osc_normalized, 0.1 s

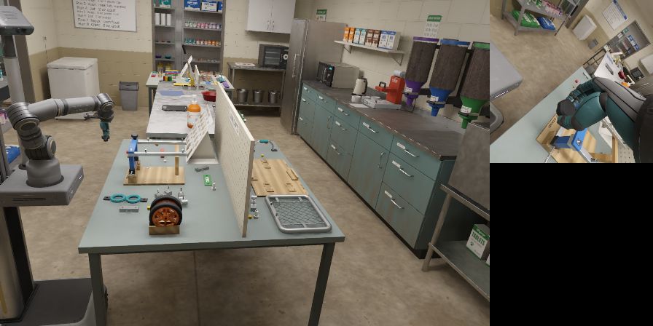R 309 108 261, 0 0 -100, -12 99 0, 29, tips 13 18 104, 18 59 105, 3 59 105. Base. Camera 634 -1554 831, 19 90 -38, 98 -18 8

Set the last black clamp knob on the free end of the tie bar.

[0.135, 0.027, -0.021, -0.005, -0.010, 0.113, 0.66, 0.000, 0.000, 0.000, 0.000, 0.000, 0.000, 0.000, 0.000, 0.000, 0.000, 0.000, 0.000]
